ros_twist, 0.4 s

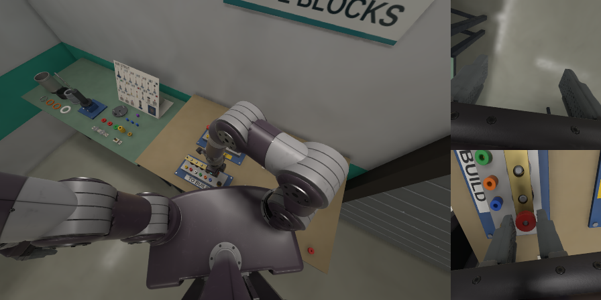R 284 13 97, 0 0 -100, 86 -51 0, 29. L 56 484 309, 0 -1 -100, -89 45 -1, 94. Base. Camera 4 -4 860, 46 -4 -89, -9 -100 0

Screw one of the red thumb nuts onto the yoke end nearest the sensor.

right_twist: {linear: {x: -0.002, y: 0.002, z: 0.000}, angular: {x: 0.00, y: 0.00, z: 2.05}}
right_gripper: {position: 0.039}
left_twist: {linear: {x: 0.000, y: 0.000, z: 0.000}, angular: {x: 0.00, y: 0.00, z: 0.00}}
left_gripper: {position: 0.094}
cmd_vel: {linear: {x: 0.000, y: 0.000}, angular: {z: 0.000}}
